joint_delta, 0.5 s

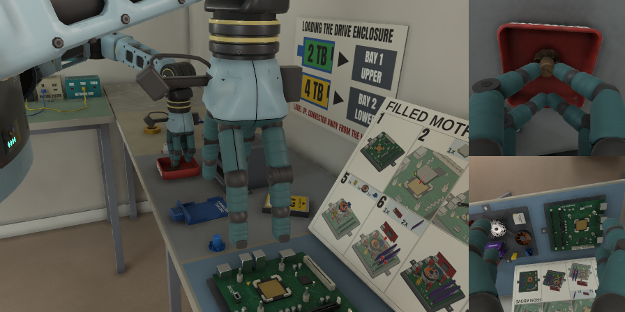R joints 148 69 -126 99 -68 106 117, 420 -375 1073, 0 0 -100, 0 100 0, 112, tips 19 -66 131, 19 66 131, -19 66 131, -19 -66 131. L joints 110 61 -118 115 -86 77 150, 430 249 856, -1 0 -100, -15 99 0, 10, tips 19 13 130, 19 -13 131, -19 -5 128, -19 6 128. Torso joints 618. Base. Camera 329 -697 1248, 24 90 -38, 97 -25 2

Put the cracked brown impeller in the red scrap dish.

R499500500500500499500500t500500500i500500500m500500500r500500500 L502498484501494484502503t500502500i500498500m500498500r500502500 B500500500
